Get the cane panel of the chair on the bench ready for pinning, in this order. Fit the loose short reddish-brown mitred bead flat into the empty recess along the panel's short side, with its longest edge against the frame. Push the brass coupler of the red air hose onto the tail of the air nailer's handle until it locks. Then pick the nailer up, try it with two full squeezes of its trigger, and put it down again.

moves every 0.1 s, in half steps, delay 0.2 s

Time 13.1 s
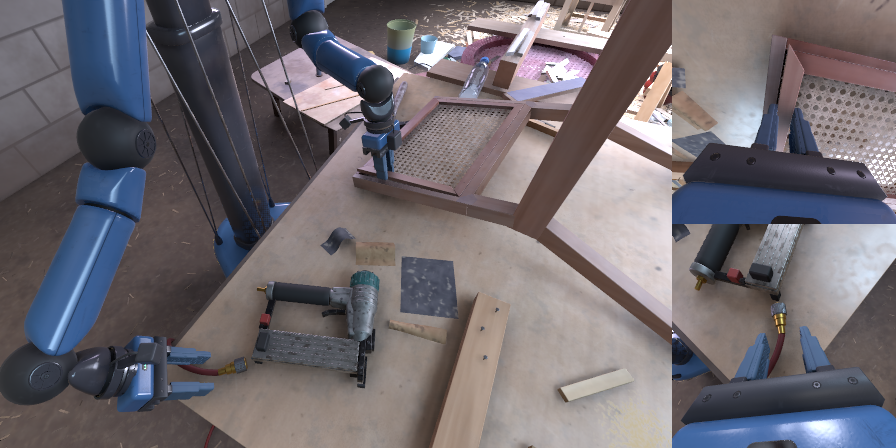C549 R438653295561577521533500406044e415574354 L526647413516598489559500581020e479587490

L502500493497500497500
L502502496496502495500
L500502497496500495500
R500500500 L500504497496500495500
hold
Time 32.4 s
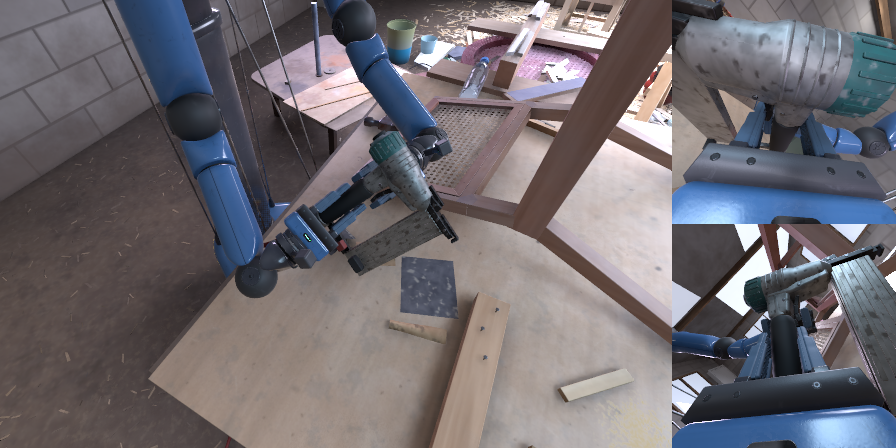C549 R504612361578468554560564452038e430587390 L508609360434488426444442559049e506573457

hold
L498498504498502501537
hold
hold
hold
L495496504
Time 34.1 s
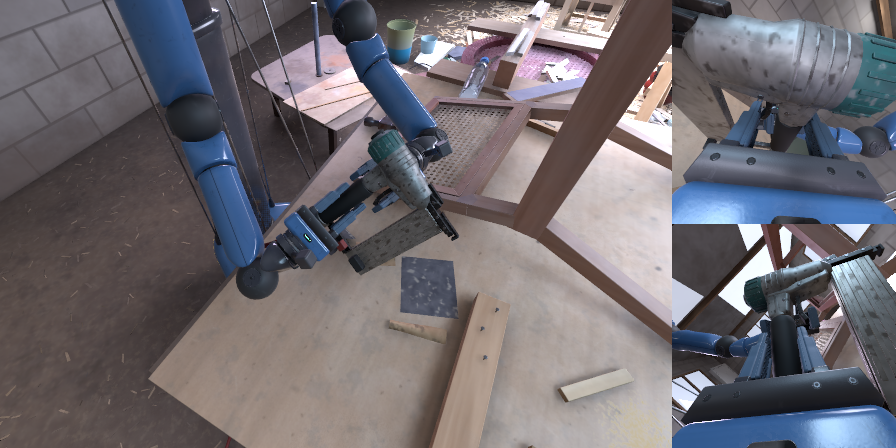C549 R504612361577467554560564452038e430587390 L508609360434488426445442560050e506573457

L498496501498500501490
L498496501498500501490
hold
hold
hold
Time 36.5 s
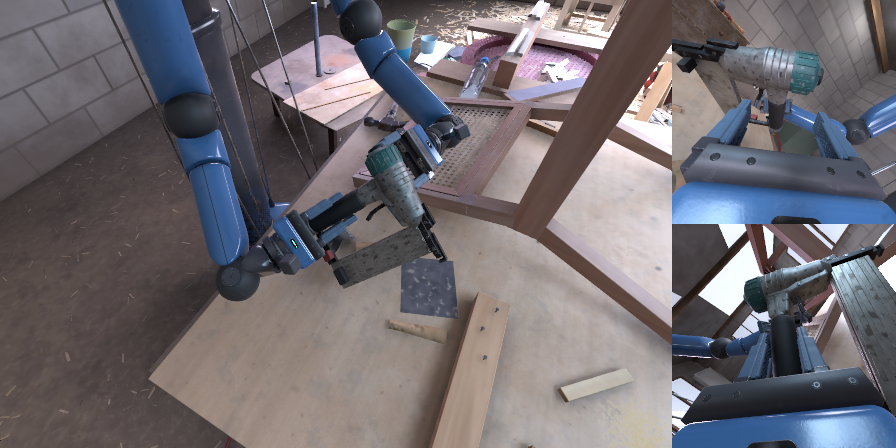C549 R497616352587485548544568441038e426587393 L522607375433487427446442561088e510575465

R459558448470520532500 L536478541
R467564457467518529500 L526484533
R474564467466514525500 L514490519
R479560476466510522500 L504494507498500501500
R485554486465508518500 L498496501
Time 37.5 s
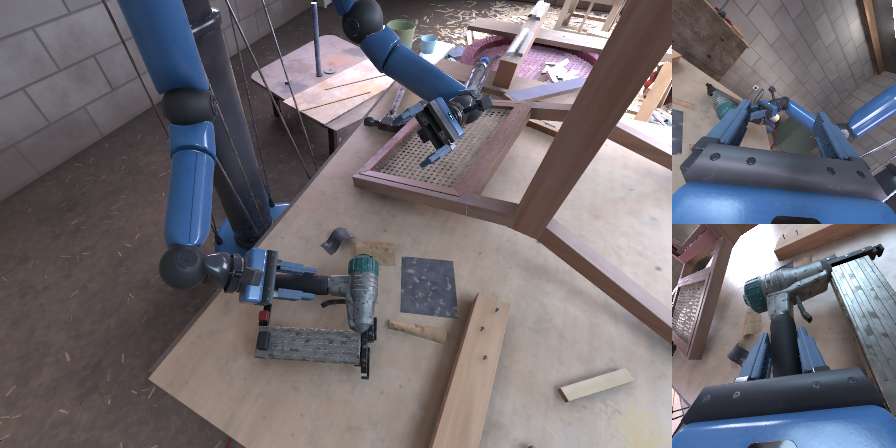C549 R483648334585551510493530405038e424588403 L532601386433486427446442561088e512576471

R498518504477500499500
R498512504485500498500
R498502501490500495500
hold
hold
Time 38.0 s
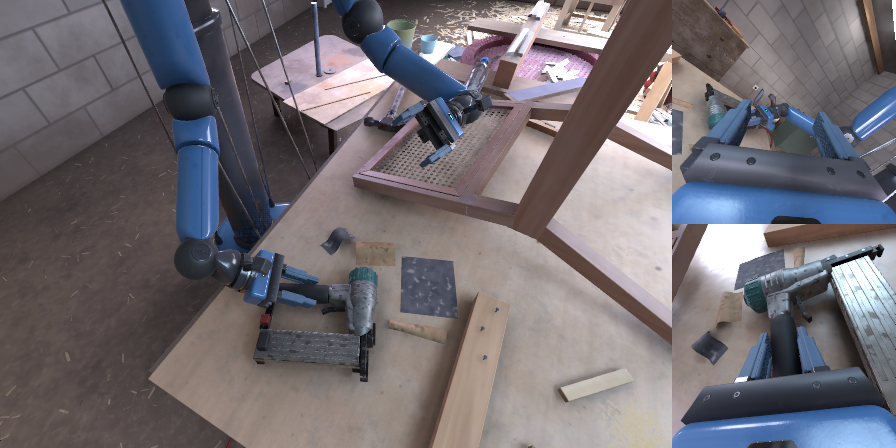C549 R483655334584555498491510401038e424588406 L532601386433486427446442561088e512576470

hold
R501500502498502501522
hold
R498500501499500498500
hold
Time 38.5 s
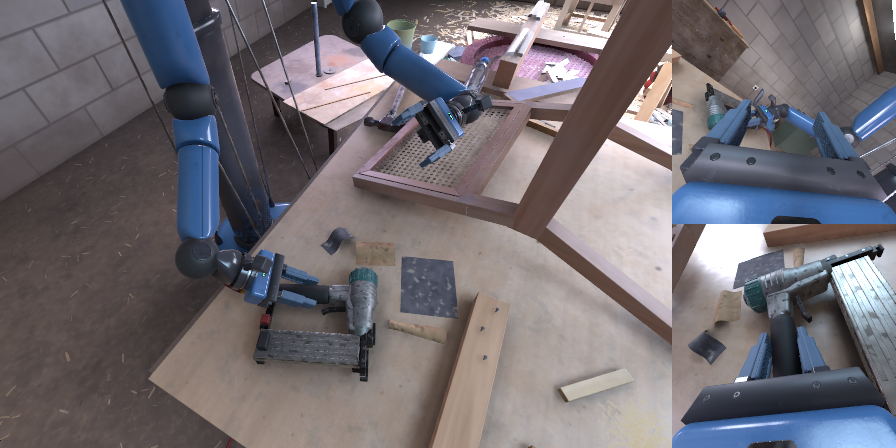C549 R483655334583555497491510401038e424587407 L532601386433486427446442561088e512576470

hold
hold
R496494501
R489484502
R479472500
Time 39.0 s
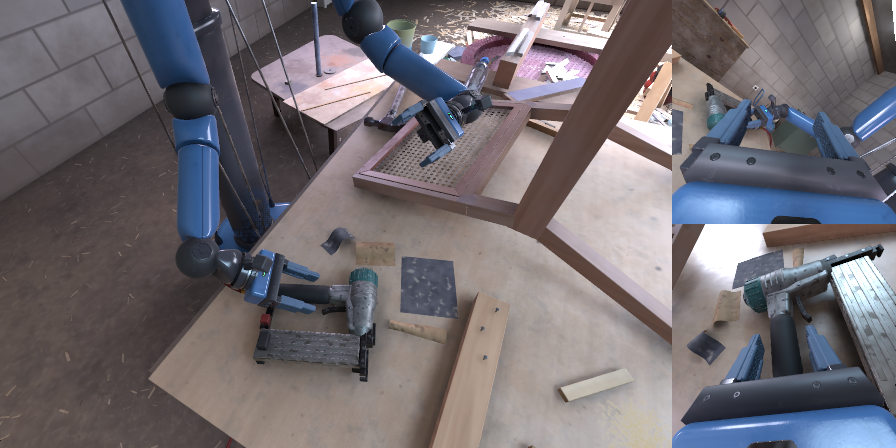C549 R483655334584555497491509401060e424587407 L532601386433486427446442561088e512576471

R469462495
R461452483
R455442470
R453436459
R453436456
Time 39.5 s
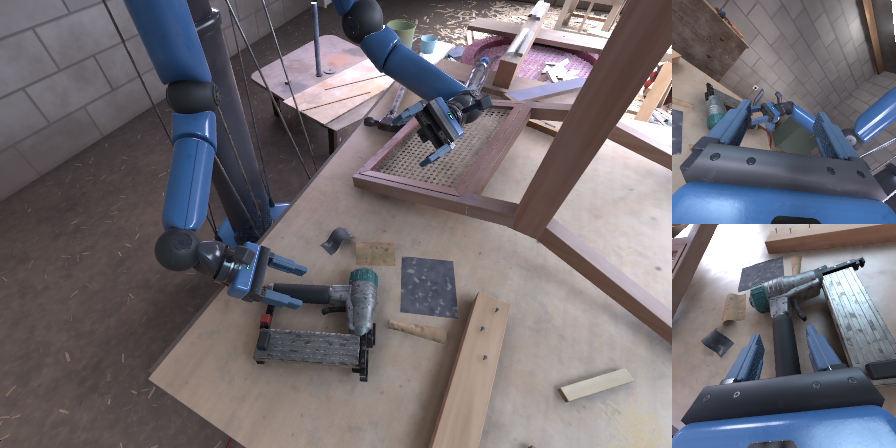C549 R474645332584555497491509401060e424587408 L532601386433486427446442561088e512576471

R459444462
R469456471
R481472482
hold
R499498498
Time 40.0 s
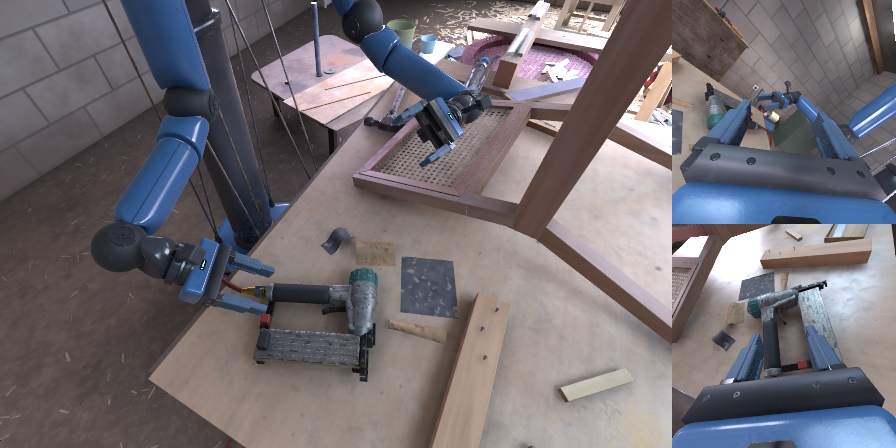C549 R463630322584555497491509401060e424588402 L532601386433486427446442561088e512576470

hold
hold
hold
hold
hold
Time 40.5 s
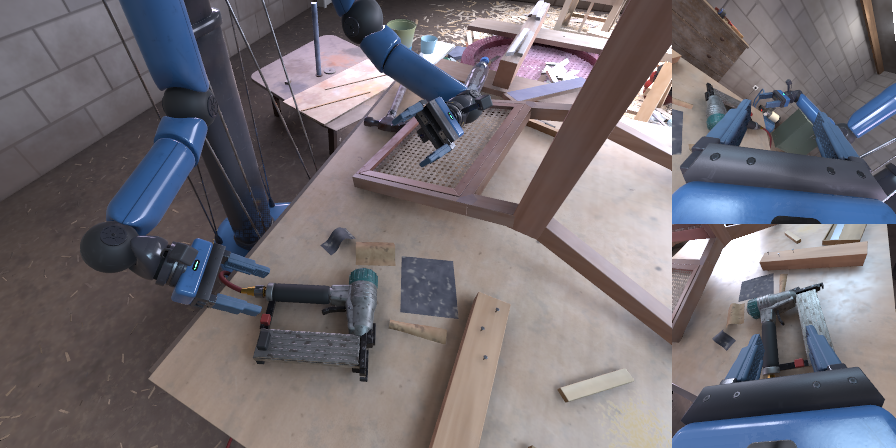C549 R463630321584555497491509401060e424588401 L532601386433486427446442561088e512576471

hold
hold
hold
hold
hold
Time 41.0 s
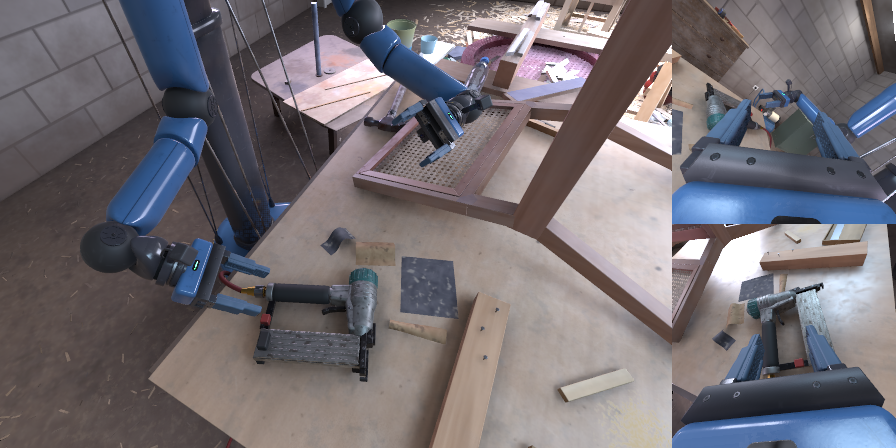C549 R463630321584555497491509401060e424588401 L532601386433486427446442561088e512576471

done
